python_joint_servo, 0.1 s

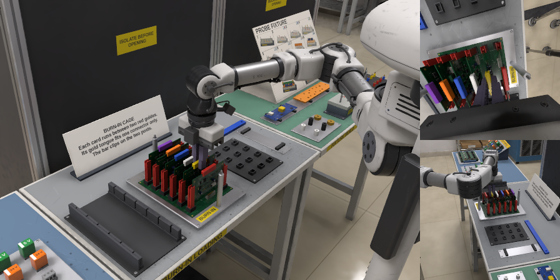R joints 34 94 -90 117 -87 88 -22, 633 184 114, 0 0 -100, -96 -27 0, 8. Torso joints 640. Base. Camera -121 686 737, 70 -49 -52, -55 -83 5
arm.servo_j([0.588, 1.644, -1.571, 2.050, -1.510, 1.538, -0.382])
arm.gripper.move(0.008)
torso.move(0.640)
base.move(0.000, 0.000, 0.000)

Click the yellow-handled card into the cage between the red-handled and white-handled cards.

arm.servo_j([0.584, 1.622, -1.608, 2.047, -1.545, 1.514, -0.384])
arm.gripper.move(0.000)
